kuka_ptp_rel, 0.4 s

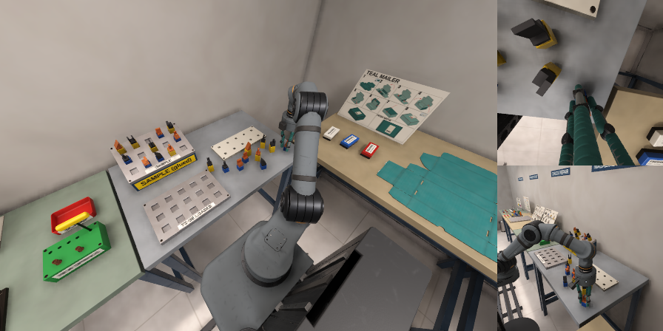R joints 81 -34 42 72 -21 76 -124, 397 -479 27, 1 -1 -100, 83 -56 1, 30. Torso joints 702. Base. Camera 0 119 653, 51 -42 -75, -64 -77 0

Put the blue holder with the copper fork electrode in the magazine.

PTP_REL {A1 -3.17, A2 3.10, A3 -5.01, A4 -3.75, A5 -4.23, A6 11.56, A7 -5.78}
GRIP(20.7)
